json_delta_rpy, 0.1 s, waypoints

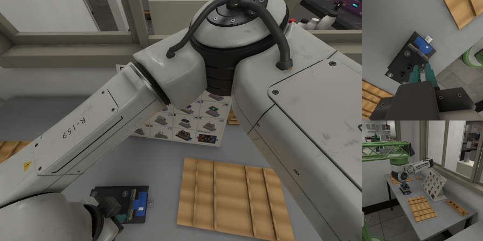R 459 366 118, 0 0 -100, -58 -81 0, 17. Base. Camera 511 197 528, 52 2 -85, 3 -100 0

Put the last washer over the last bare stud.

{"arm": {"position": {"x": 0.4, "y": -0.6, "z": -14.6}, "rotation": {"roll": -0.3, "pitch": 0.2, "yaw": 0.0}, "grip": 0.15}, "base": {"forward": 0.1, "left": -0.6, "turn_left": 0.0}}
